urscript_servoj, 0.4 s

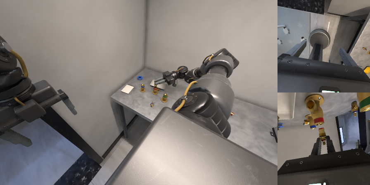R joints 42 94 -103 72 56 63 -85, 367 -621 110, 61 73 -31, -76 65 0, 18. L joints 143 -2 -109 107 -51 44 -154, 386 -22 316, 0 0 -100, 0 -100 0, 110. Torso joints 730. Camera 101 -65 580, 45 -57 -69, -79 -62 0
servoj([0.7322, 1.6437, -1.7976, 1.2640, 0.9731, 1.0972, -1.4789]) # right
rq_move(214) # right
servoj([2.4989, -0.0318, -1.9047, 1.8712, -0.8954, 0.7751, -2.6942]) # left
rq_move(0) # left
set_torso([0.730])

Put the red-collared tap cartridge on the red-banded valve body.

servoj([0.7559, 1.6034, -1.8677, 1.1882, 1.0986, 1.0948, -1.3820]) # right
rq_move(255) # right
servoj([2.4986, -0.0327, -1.9051, 1.8701, -0.8954, 0.7756, -2.6947]) # left
